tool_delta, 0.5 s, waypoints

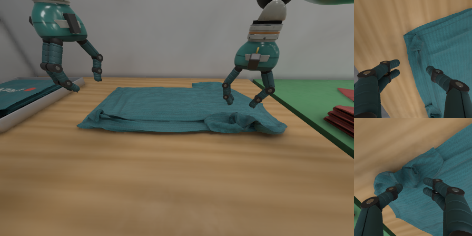R 187 167 326, 1 100 0, -89 1 46, 42, tips 0 -30 146, 12 29 147, -12 29 146. L -238 107 322, -1 100 1, 37 0 93, 55, tips 0 36 145, 12 -35 147, -12 -36 146. Base. Head -14 35. Camera 260, 0 57 82, 100 0 0

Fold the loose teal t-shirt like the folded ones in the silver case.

R508504553500500469501t500500500i500500500m500500500 L500500500500500500501t500500500i500500500m500500500
